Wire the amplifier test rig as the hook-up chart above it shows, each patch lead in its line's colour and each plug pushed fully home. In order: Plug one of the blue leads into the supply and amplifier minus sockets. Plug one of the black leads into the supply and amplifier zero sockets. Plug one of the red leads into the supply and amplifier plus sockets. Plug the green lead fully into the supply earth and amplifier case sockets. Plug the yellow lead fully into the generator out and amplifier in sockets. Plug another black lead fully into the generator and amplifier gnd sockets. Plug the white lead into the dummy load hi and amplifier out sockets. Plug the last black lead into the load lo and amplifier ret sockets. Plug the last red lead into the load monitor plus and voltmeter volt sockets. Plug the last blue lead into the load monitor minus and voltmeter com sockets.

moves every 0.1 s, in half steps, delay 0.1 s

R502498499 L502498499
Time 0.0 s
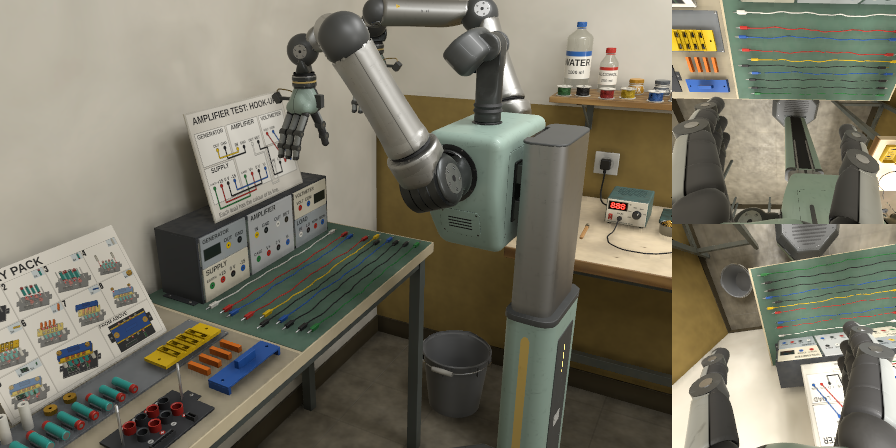C521 R523587720499600499442499418126t500425645i523574647m500574647r477574647e595524694 L477595631500600500558499581126t500576645i523426647m500426647r477426647e501526558

R503496498 L502496499
R503488498e496490501 L503488498e498490504
R503476498e497478502 L503476498e497476502
R502464499e495466503 L503464498e498466504
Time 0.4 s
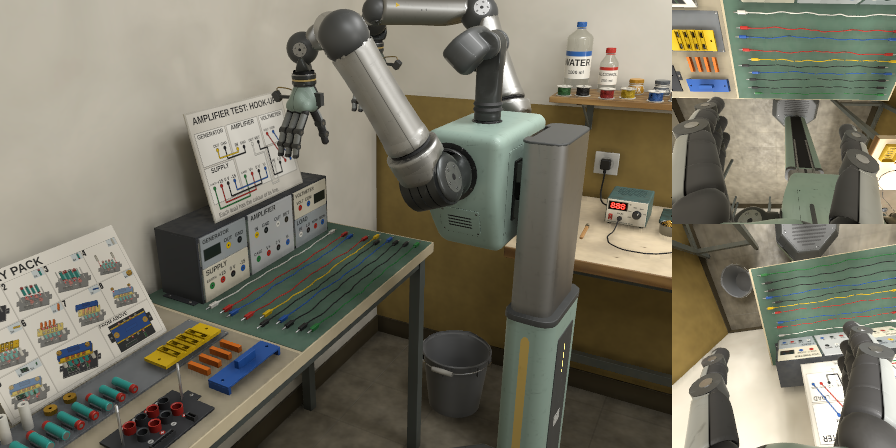C521 R523584720499600499442499418126t500425645i523574647m500574647r477574647e595522694 L477593631500600500558499581126t500576645i523426647m500426647r477426647e501523558

R502456499e493460497 L502456499e501460504
R502448499e489456491 L502448499e505454507
R503448498e489458491 L503448498e506456508
R503456498e493460497 L503454498e501460504
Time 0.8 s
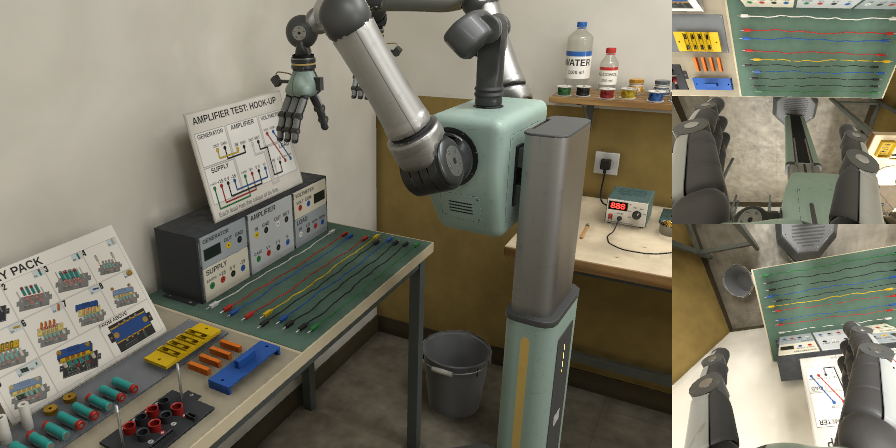C521 R523572720499600499442499418126t500425645i523574647m500574647r477574647e594512692 L477581631500600501558499581126t500576645i523426647m500426647r477426647e502514558

R502460499e496462501 L502460499e498462504
R502458499e494460502 L502460499e498460504
R502458499e494460502 L502458499e498460504
R503456498e496460501 L503456498e498458504
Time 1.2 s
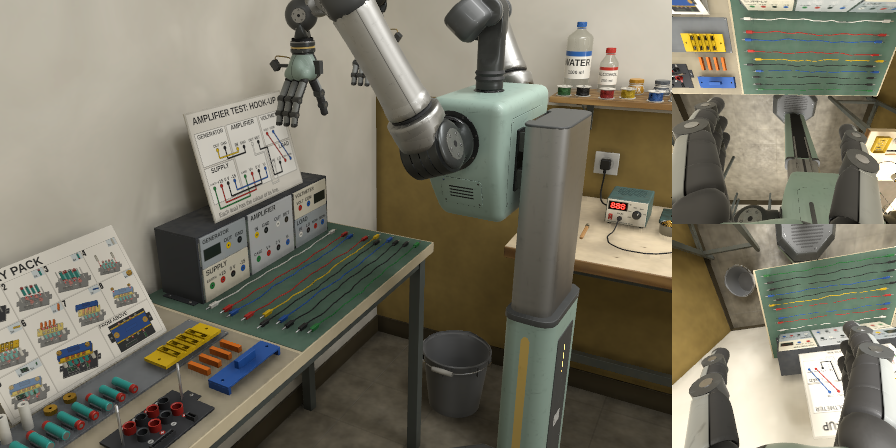C521 R523565720499600499442499418126t500425645i523574647m500574647r477574647e594503692 L477573631500600500558499581126t500576645i523426647m500426647r477426647e502505558

R503456498e494460499 L503456498e498458504
R502458496e494460499 L503458498e498460504
R502458496e494462499 L502458499e499460506
R502458499e494462502 L502460499e499460506
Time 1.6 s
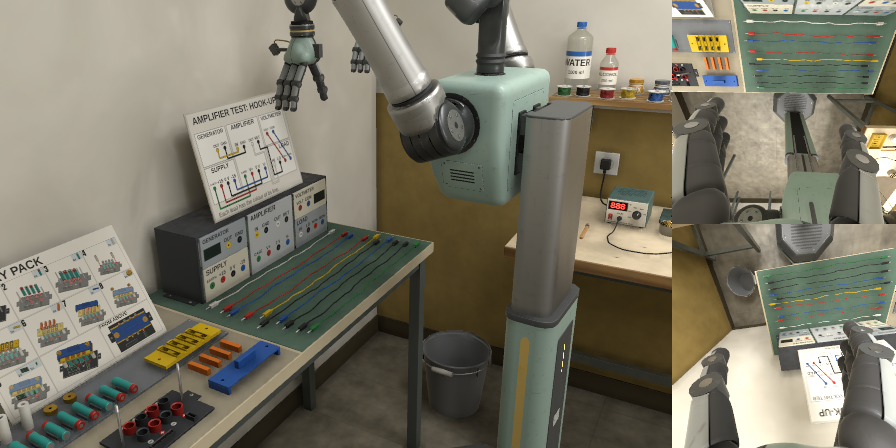C521 R523555720499600499442499418126t500425645i523574647m500574647r477574647e594494692 L477564631500600500558499581126t500576645i523426647m500426647r477426647e502496558

R502458499e494460502 L502458499e498460504
R502458499e496458501 L502458499e498458504
R503456498e494458499 L503456498e498458504
R503458498e496460501 L503456498e498458504
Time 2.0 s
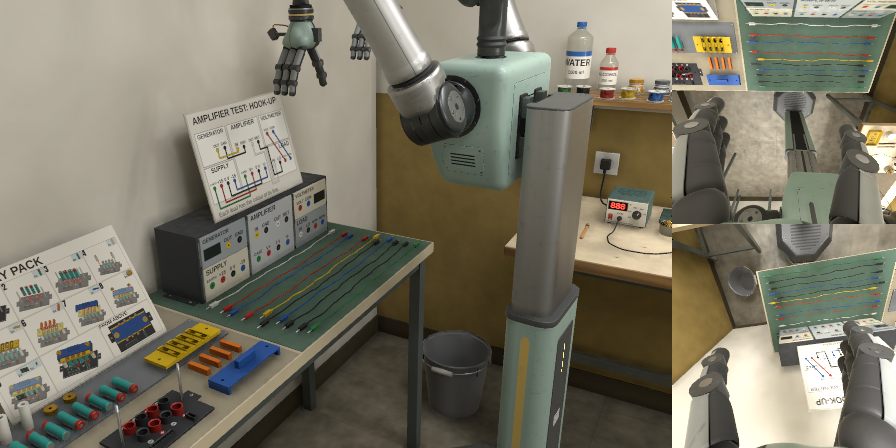C521 R523546720500600499442499418126t500425645i523574647m500574647r477574647e594485692 L477555631500600500558499581126t500576645i523426647m500426647r477426647e502486558

R503462498e497462507 L503460498e495460503
R503470498e500464514 L503470498e491464501
R503482498e500478510 L502482499e491478501
hold
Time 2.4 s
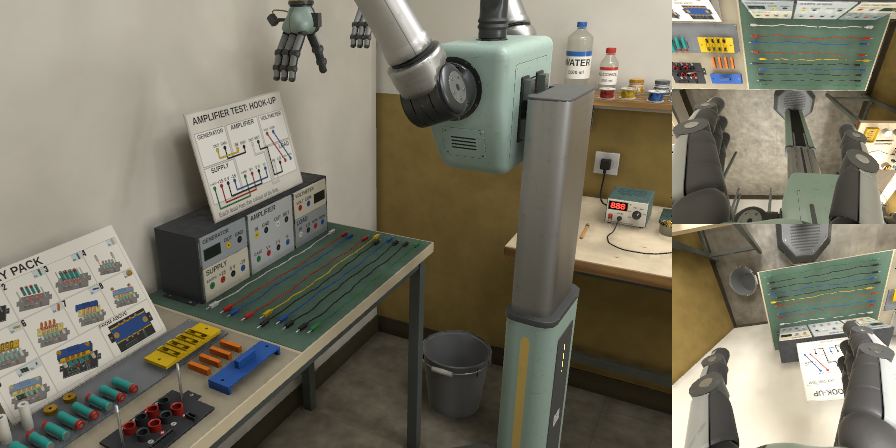C521 R523540720499600499442499418126t500425645i523574647m500574647r477574647e595477694 L477548631500600500558499581126t500576645i523426647m500426647r477426647e501479558

R502498499 L502498499
hold
hold
hold
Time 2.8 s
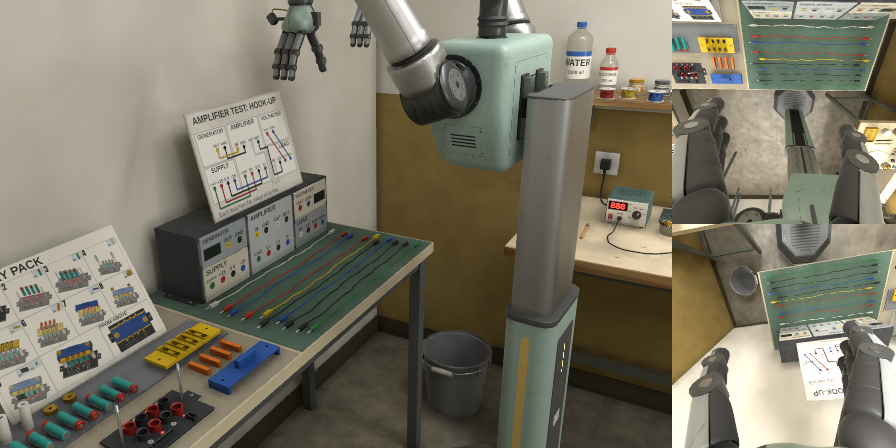C521 R523540720500600499442499418126t500425645i523574647m500574647r477574647e595477694 L477548631500600500558499581126t500576645i523426647m500426647r477426647e501479558

B501500501
B509499509
B520497520
B531496530
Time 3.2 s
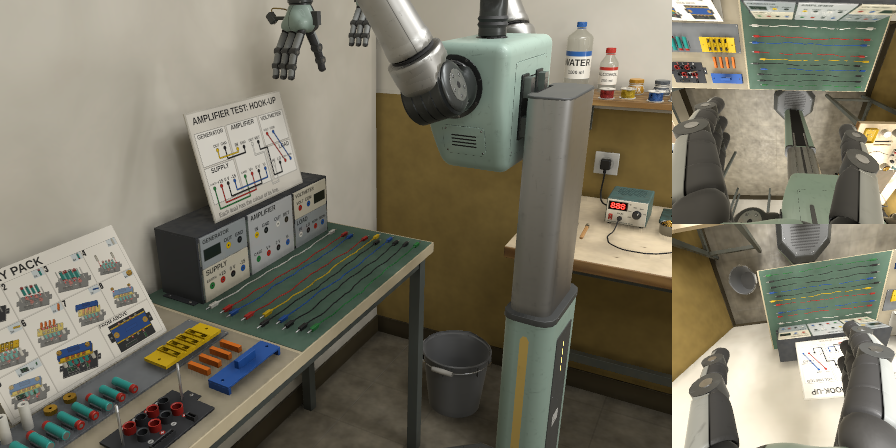C521 R519539719499600500445499417126t500425645i523574647m500574647r477574647e589477697 L475547629500600501556499583126t500576645i523426647m500426647r477426647e499479558

B534496534
B532497531
B521498520
hold
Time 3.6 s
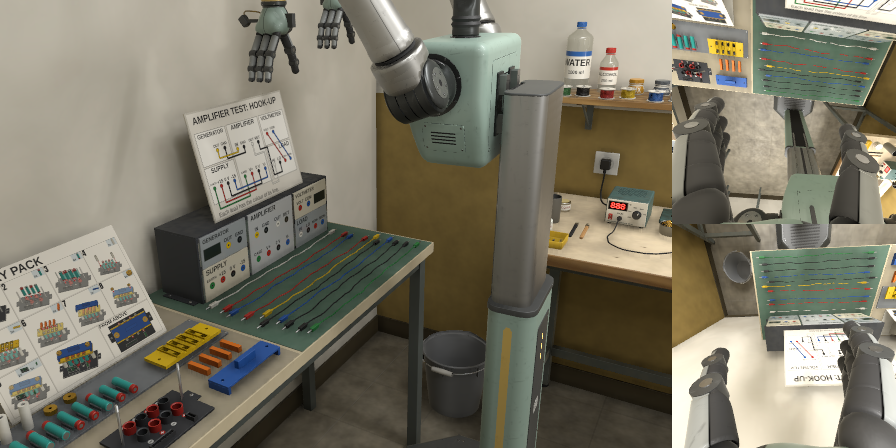C521 R494541724501600499452499412126t500425645i523574647m500574647r477574647e571477705 L458549630501600500548499588126t500576645i523426647m500426647r477426647e493479558

hold
hold
hold
hold
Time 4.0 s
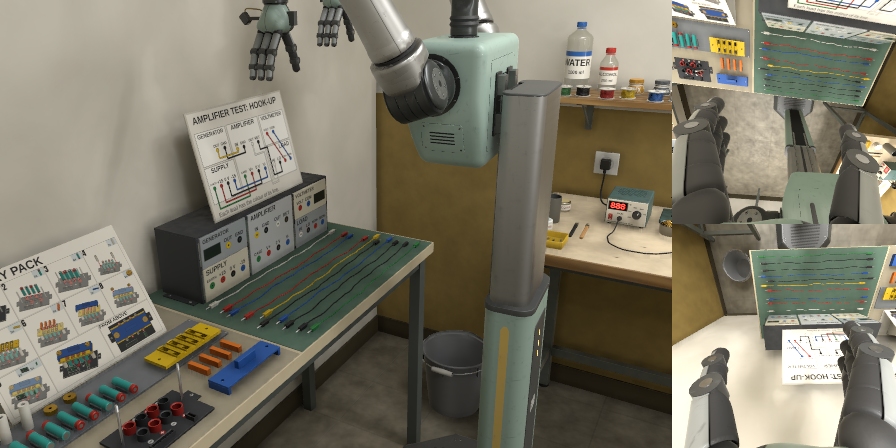C521 R500538720499600500452499412126t500425645i523574647m500574647r477574647e572477704 L465547626499600501548499587126t500576645i523426647m500426647r477426647e494479557

hold
hold
hold
hold
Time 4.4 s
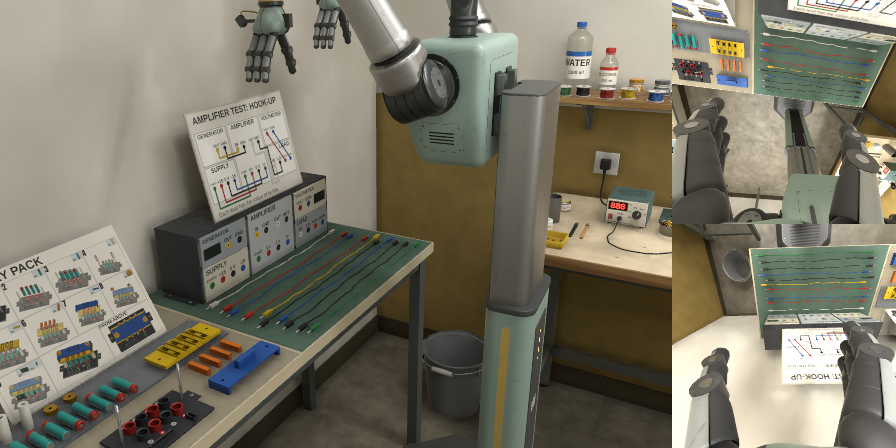C521 R495541723500600499452499412126t500425645i523574647m500574647r477574647e570477704 L459549629501600500548499588126t500576645i523426647m500426647r477426647e493479558

hold
R511496494 L511496494 E500503
E498515
E495527
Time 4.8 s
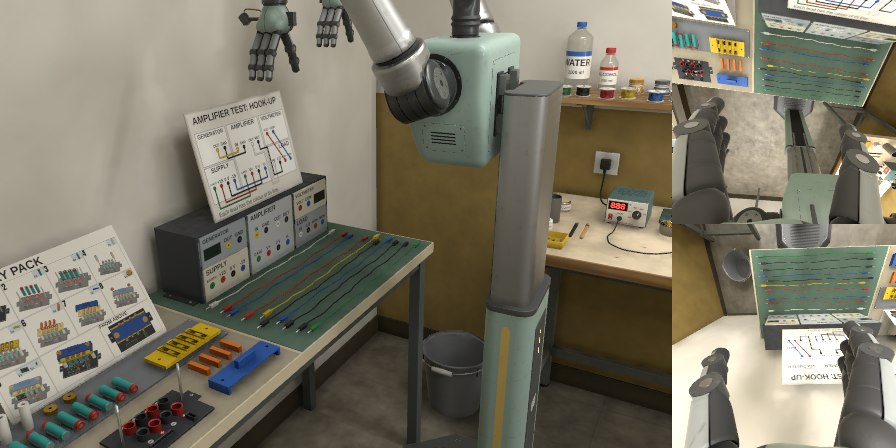C521 R498539721499600500452499412126t500425645i523574647m500574647r477574647e571477704 L462548627500600501548499588126t500576645i523426647m500426647r477426647e494479558

E495530
hold
hold
hold
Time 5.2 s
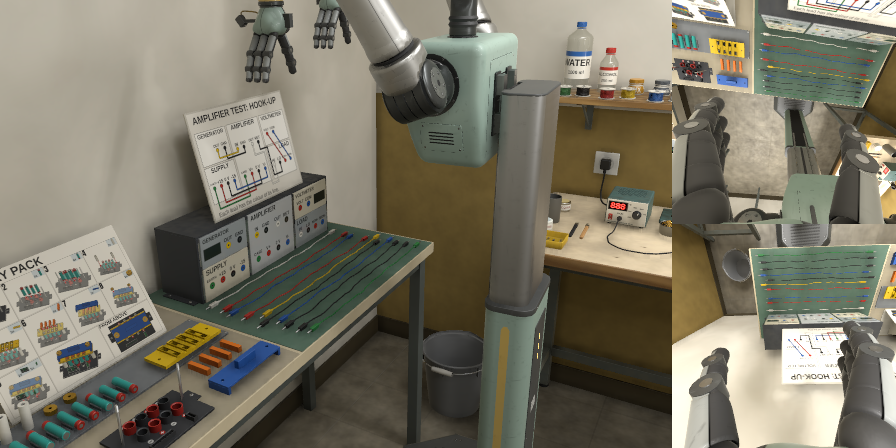C521 R496540722500600499452499412126t500425645i523574647m500574647r477574647e571477705 L461548628500600500548499588126t500576645i523426647m500426647r477426647e493479558

hold
hold
hold
hold
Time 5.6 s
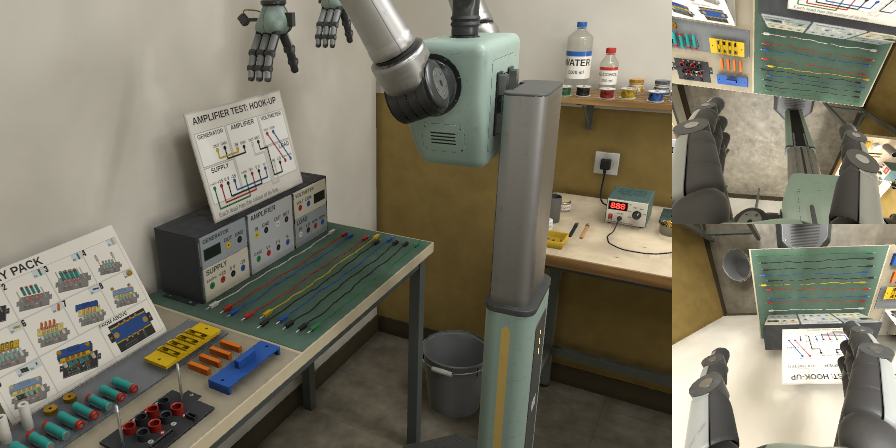C521 R497540722499600499452499412126t500425645i523574647m500574647r477574647e571477705 L461548628500600501548499588126t500576645i523426647m500426647r477426647e493479558

Li500499500r500499500
Li500492496r500492496
Li500483492r500483492
Li500481489r500481489
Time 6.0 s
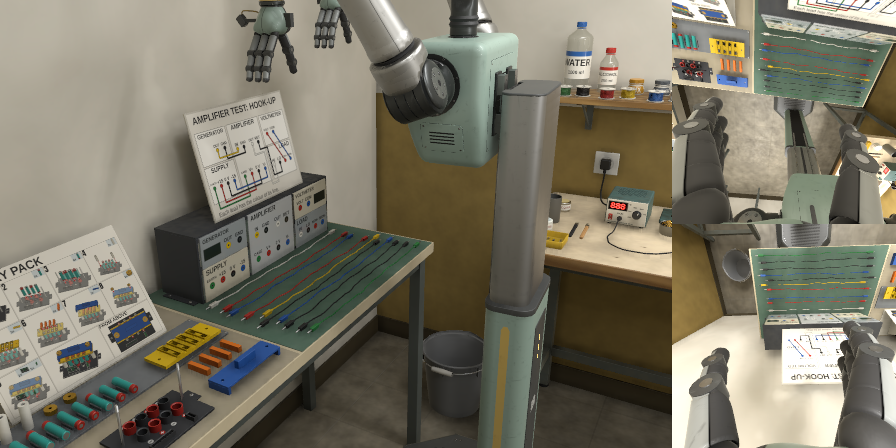C521 R496540722500600499452499412126t500425645i523574647m500574647r477574647e571477705 L461548628500600500548499588126t500576645i523414642m500426647r477414642e493479558

hold
Li500491493r500491493
R502500499
hold
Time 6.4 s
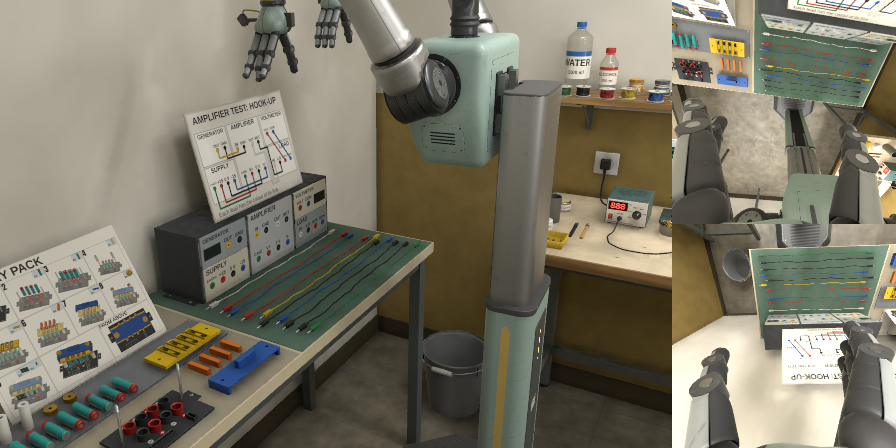C521 R497540722500600499452499412126t500425645i523574647m500574647r477574647e571477705 L461548628500600500548499588126t500576645i523406637m500426647r477406637e493479558

Li500494495r500494495
Ri500502499r500502499
Ri500509496r500509496
Ri500514493r500514493
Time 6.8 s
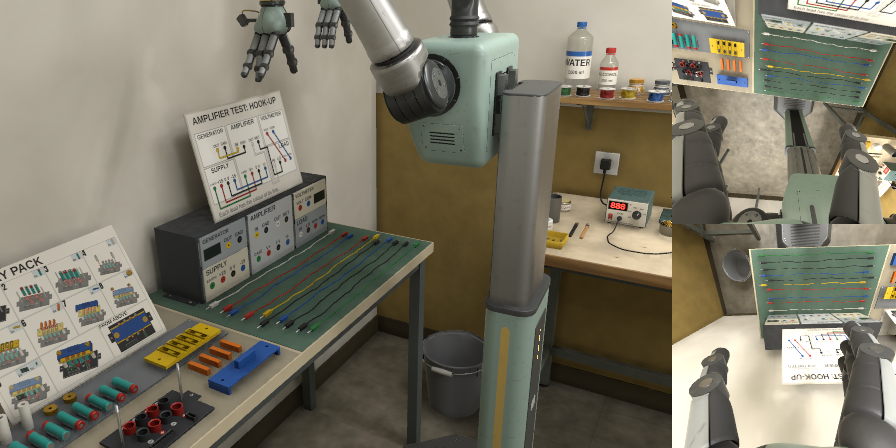C521 R497540722500600499452499412126t500425645i523576646m500574647r477576646e571477705 L461548628500600500548499588126t500576645i523404635m500426647r477404635e493479558

Ri500522487r500522487 Li500496497r500496497
Ri500516490r500516490
Ri500513491r500513491 Li500496497r500496497
Ri500508494r500508494 Li500496496r500496496
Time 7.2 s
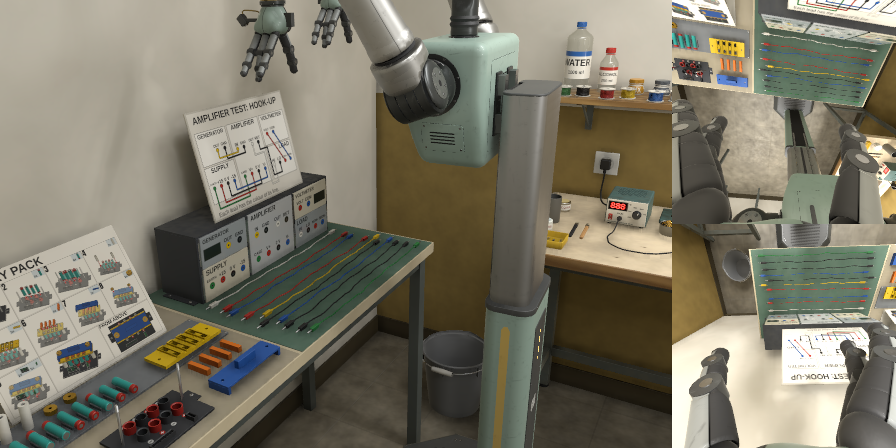C521 R497540722500600499452499412126t500424645i523596634m500574647r477596634e571477705 L461548628500600500548499588126t500576645i523400632m500426647r477400632e493479558

Ri500506495r500506495
Ri500504497r500504497 Li500497497r500497497
R503508501502504499500t500503500m500497500 L501506497500490500500t500497500i500497497m500503500r500497497
R504526507502510496500t500507500i500501499m500494500r500501499e493504504 L494522497500470500500t500494500m500507500
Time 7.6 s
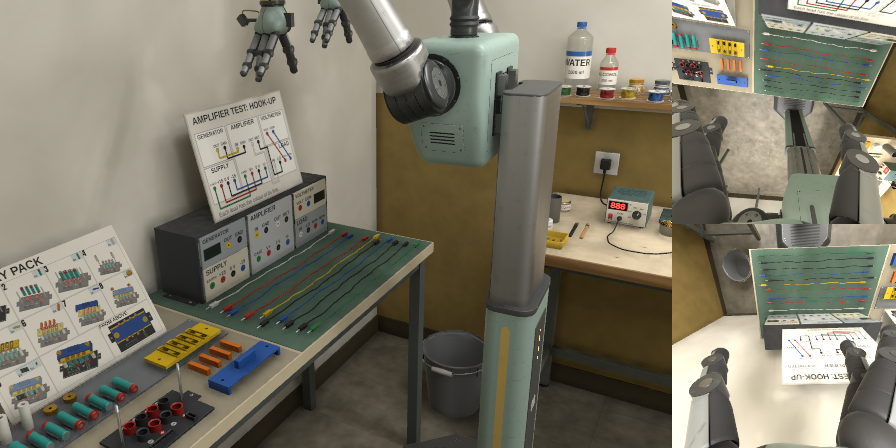C521 R497541722500600500451500413126t500425645i523603629m500573647r477603629e571477705 L461549628500600500546499589126t500575645i523401632m500427647r477401632e493479558

R504546511504514495500t500510500m500491500e493508511 L486536496499454503500t500491500m500510500
R503558514506516494500t500511500m500490500e490516526 L482548496499446503500t500489500m500510500
R506566515506516494500t500510500m500489500 L481556495499442503500t500490500m500510500
R508570514506518494500t500508500m500489500 L483560494499440503500t500492500m500511500
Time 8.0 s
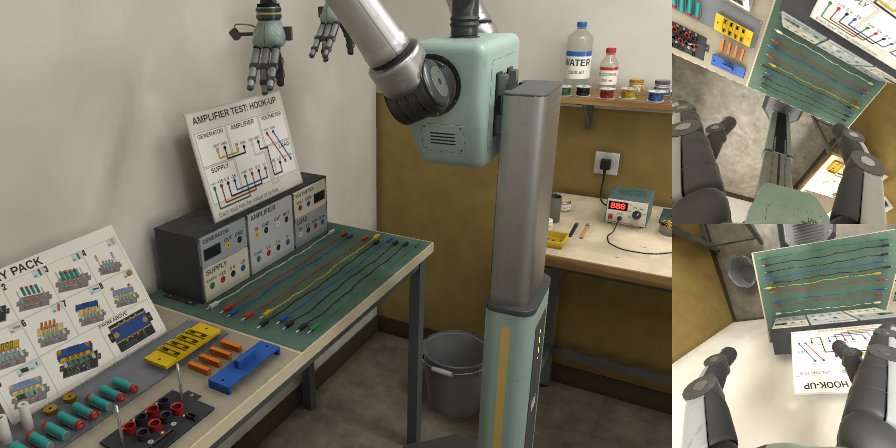C521 R497553725505600503442505419107t500437646i523599632m500561647r477599632e570480710 L457559627499600500509501600107t500564646i523401633m500439647r477401632e485485557

R511574512507518496500t500506499m500489499 L485564490502438503500t500494500m500511500
R516576512507518496500t500505499m500489499 L487564489502436503500t500494500m500511500
R517576509507520496500t500506499m500489499 L488566486500434504500t500494499m500511499
R516580507508520498500t500507500m500489495e487530535 L489568485500432504500t500493499m500511494e466534496
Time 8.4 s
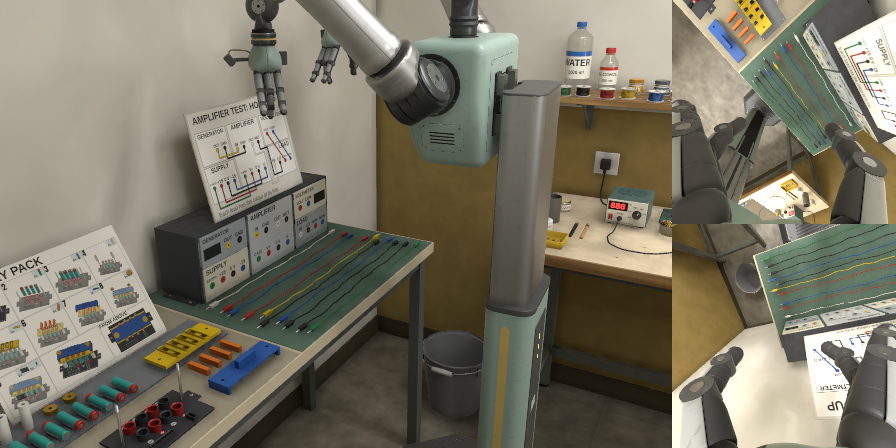C521 R499570728509599507431512429087t500443645i523599633m500548646r477599633e568487720 L453574625497600499461500592087t500557646i523401633m500452647r477401633e476493554

R516580507506520499500t500509500m500489491e490530531 L490570487502430503500t500492499m500511490e468536495
R519582505506522499500t500509500m500489487e488538539 L492572486502428503500t500491500m500511487e468540495
R521580504507522501500t500509497m500490488e489544541 L493572483502428503500t500491498m500510489e468540495
R523582503507522501500t500509494m500490493e489542538 L495574482503426505500t500491494m500510493e468542495
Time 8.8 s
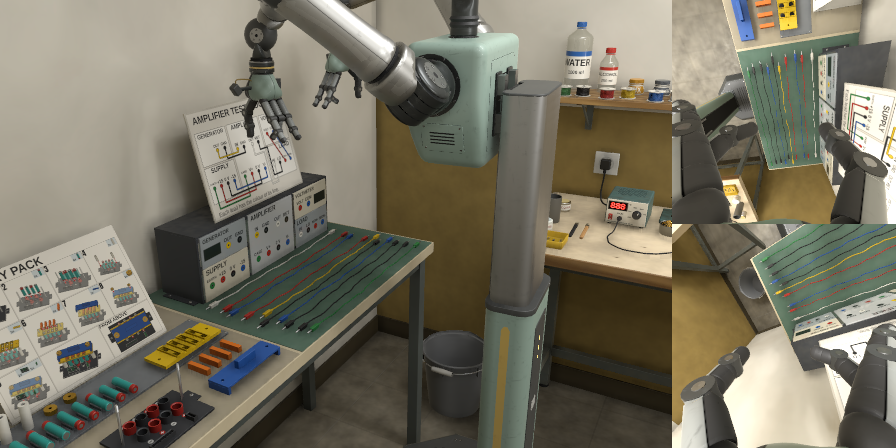C521 R503588730512599511420516442063t500452645i523599633m500533634r477599633e566495728 L450590622496600498419498559063t500548645i523401633m500467634r477401633e469501553

R523582503508522502500t500509491m500490497e488540532 L496574481503426505500t500491491m500510497e469544494
R525584500508522502500t500509488m500490499e487540530 L498576480503426505500t500491488m500510499e471544498
R526582497506522503500t500510488m500489499e485540527 L497576479504424507500t500490488m500510499e471544498
R527584499506522503500t500510492m500495500 L499578478506422506500t500490492m500505500e474546499
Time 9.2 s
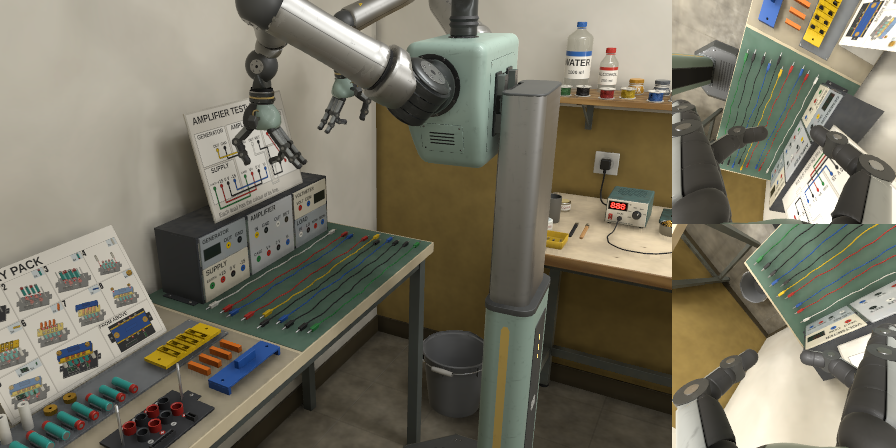C521 R507607731513598514411517458039t500465633i523599633m500522631r477599633e564503734 L449607618493600497400493506039t500536633i523401633m500478631r477401633e463511551

R525582500507524505500t500508496m500495500e487552530 L498576480506424506500t500492496m500505500
R527584499506526506500t500507499m500496500e489566538 L499578478504422507500t500493499m500505500
R527582499506524506500t500506501e492572539 L499580478504422507500t500494500
R525582500507524508500t500507501 L498578480507422508500t500493501
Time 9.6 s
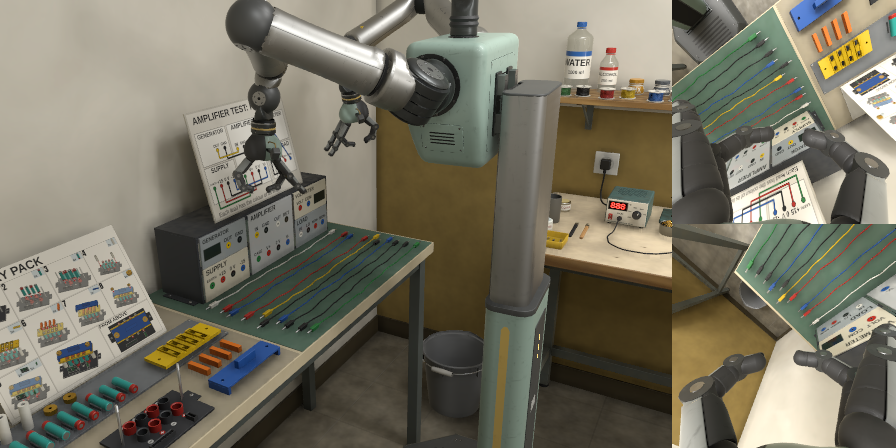C521 R513628731512598517404515478024t500474629i523599633m500516630r477599633e562516742 L448627613490599495418489444024t500526629i523401633m500484631r477401633e458521551

R522582499507526508500 L497578479507422508500
R519578496507526508500t500505500e490568524 L495576480507424508500t500495500
R517576497507526508500t500504499 L494578481507426508500t500495499e482564508
R515576503507526508500t500504499e492570518 L491576484505426509500e482572505
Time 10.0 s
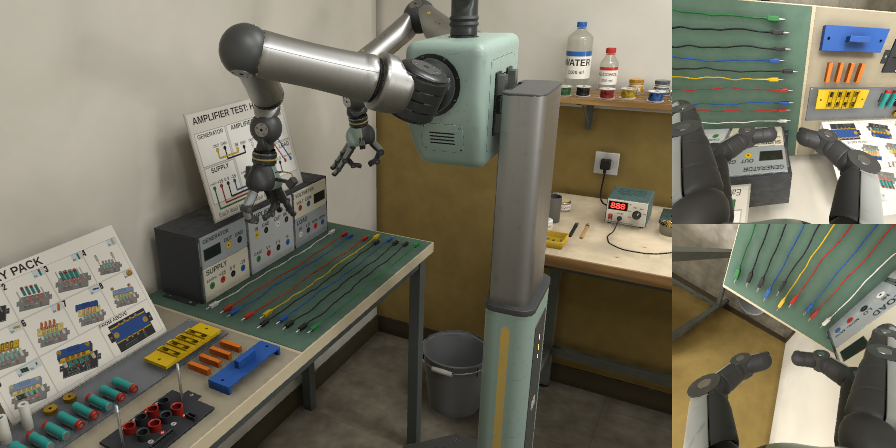C521 R517645731510598519401511499018t500479629i523599633m500515630r477599633e560530747 L446644609488599493463489408018t500521629i523401633m500485630r477401633e454533552

R509576504505526509500t500502500e495574516 L489574485506426510500t500495499e486566508
R507574505505526509500t500502499i500503497m500495498r500503497e499576514 L489574488507428512500t500498499i500497497m500504498r500497497e490556510
R504570507505526509500t500501500i500504496m500499500r500504496e496570509 L486572492506430510500t500500501i500496497m500500501r500496497e492552518
R502570508505526509500m500499500e493564504 L484570493506432510500t500501500m500501500e494552517
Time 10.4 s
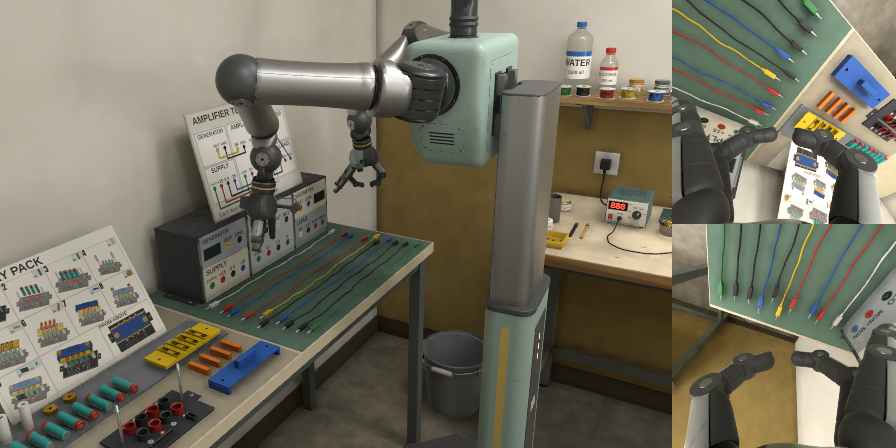C521 R517660732509597521402505517014t500481629i523598633m500513630r477598633e560546750 L443658607486598490510492401013t500518629i523401633m500487630r477401633e451547554

R496568509505524509500t500502500i500504496m500502501r500504496e494566501 L483568494507432512500t500499500m500498501e494552522
R492562509505524509500e495560498 L483566494507434512500e497550523
R493556511506524510500e495552496 L482560496507438512500t500498500e498548522
R493550511506524510500e498552497 L482554496507440512500e502548520
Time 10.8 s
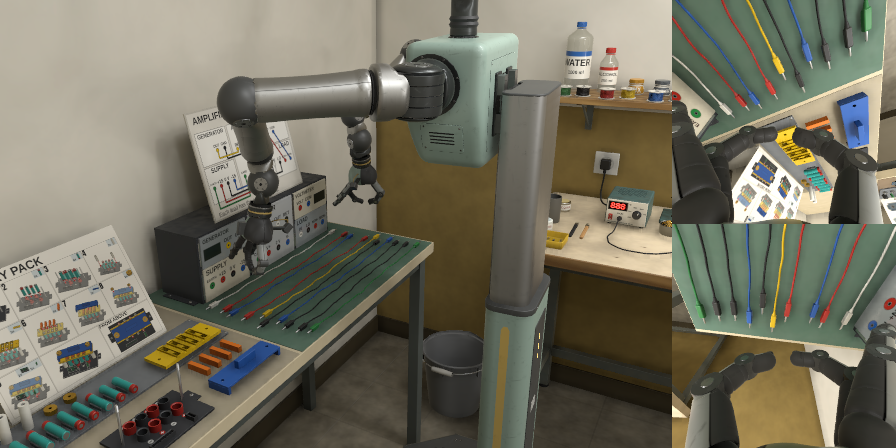C521 R516674735507597523407498536014t500483629i523598633m500515630r477598633e559558750 L438673606483598487557499418014t500518629i523398629m500485631r477398629e450558558

R493544508505524509500i500504496r500504496e500548496 L484548495507442512500e502542520
R496538509505524509500 L488542495508446514500e503542514
R497528506504518507500 L491530496506456510500e504536507
L495514496503478505500e504526502
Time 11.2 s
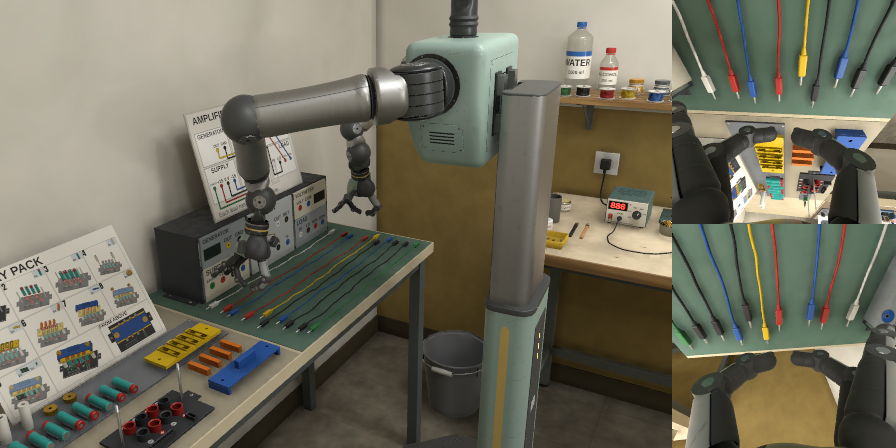C521 R514683737506597525414492551014t500483629i523598633m500515630r477598633e559566749 L435683606481597484584508447014t500517629i523398629m500485631r477398629e451566561

Ri500504496r500504496 Le501508502
L503498498
hold
hold
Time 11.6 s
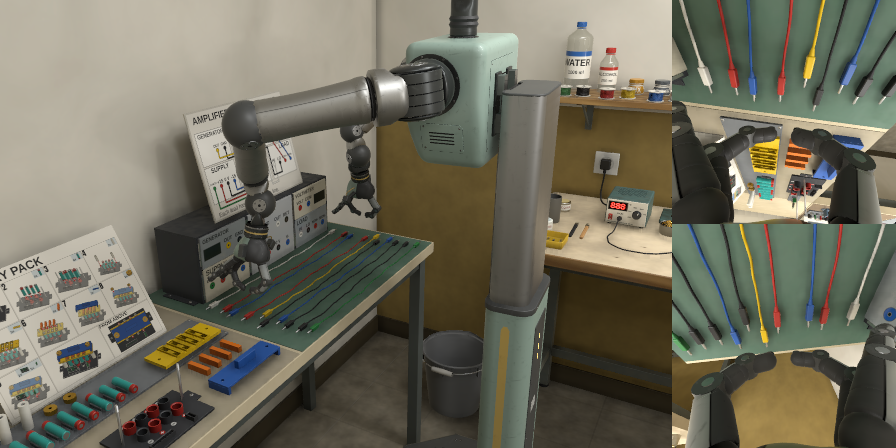C521 R514683737505597525414492551014t500483629i523598634m500515630r477598634e559566749 L435683606480597484585509449014t500517629i523398629m500485631r477398629e451567560

R502500499i500504496r500504496
R502498499 L502496499
hold
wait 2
R511512491488502495500i500504497r500504497 L509512495502500487500
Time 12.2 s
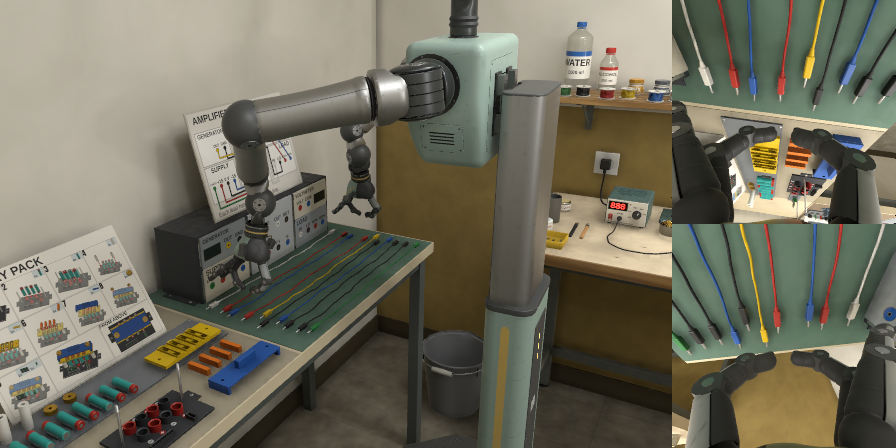C521 R514683737505597525414492551014t500483629i523597634m500515630r477597634e559566749 L435683606480597484585509449014t500517629i523398629m500485631r477398629e451567560

R521528484474504491500 L517526490504500475500
R526538481465504490500 L523536487505500465500
R528538480462504489500i500504496r500504496 L525538488508500461500
R525534484467504491500 L524532489506500467500
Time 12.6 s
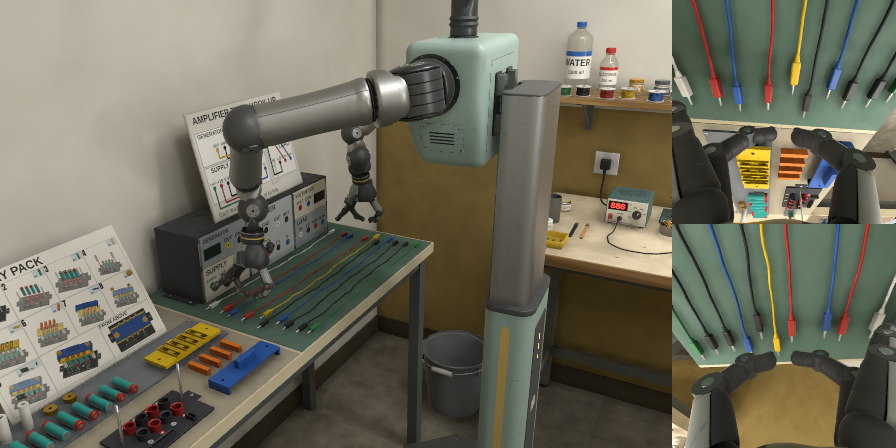C521 R518690734512599505416508553014t500483629i523600632m500515630r477600632e563571750 L439689604501599487585493449014t500517629i523398629m500485631r477398629e452571558

R517524486476502495500i500504497r500504497 L517522493504500475500
R511512491487500498500 L510512497
hold
Ri500501499r500501499 L502498499502500499500
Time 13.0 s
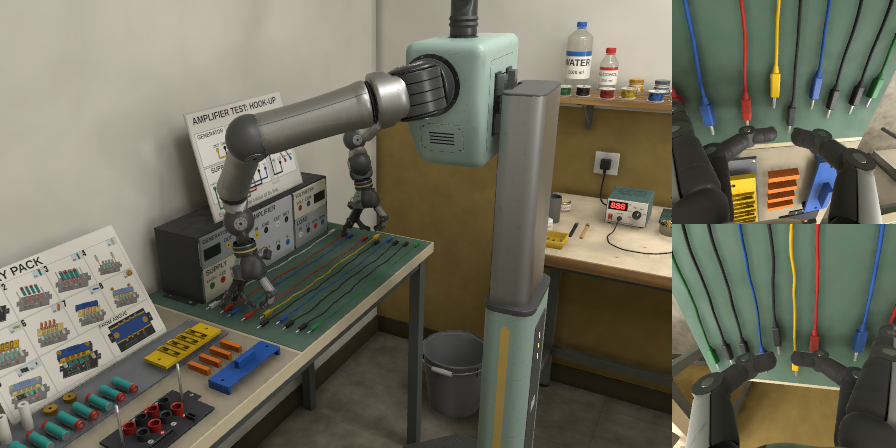C521 R521694731516598490417519552014t500483629i523602630m500515630r477602630e564573749 L442694603516598490583481448014t500517629i523398629m500485631r477398629e453574559

hold
L501498497
hold
hold
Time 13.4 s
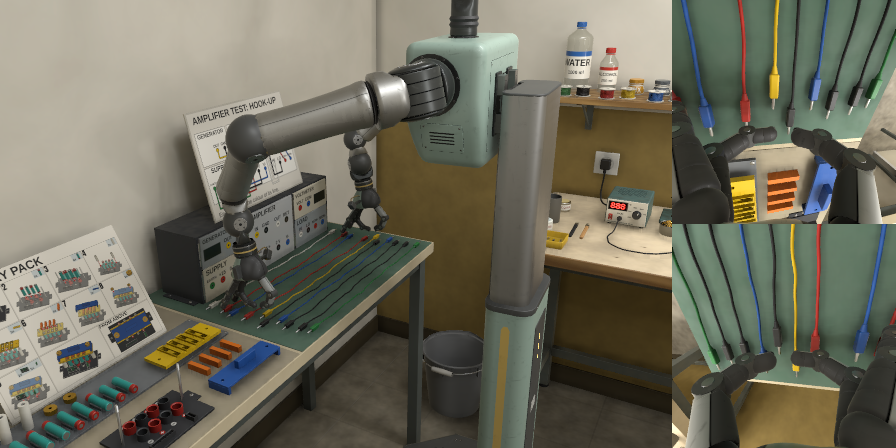C521 R521694731516598490417519552014t500483629i523602629m500515630r477602629e564573749 L442694603516598490583481448014t500517629i523398629m500485631r477398629e453574559

R504510502499502498500 L502510499498498501500
R505522504497504499500 L500522500
R504526502 L502526499
R503522501 L501524497
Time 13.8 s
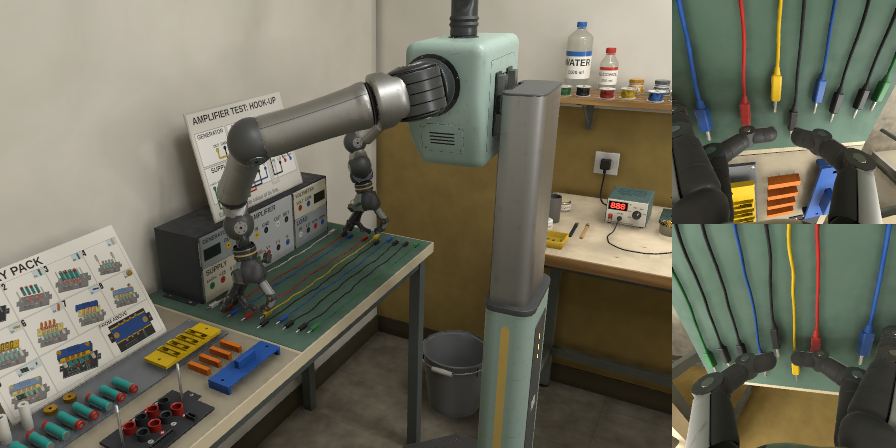C521 R522698732516598489418520553014t500483629i523602629m500515630r477602629e563576748 L442697603516598490584481449014t500517629i523398629m500485631r477398629e453577561

R502516499 L502518499
R503510498 L503510498
R513504502 L512504500
R522502506500498500500e504494502 L522502502
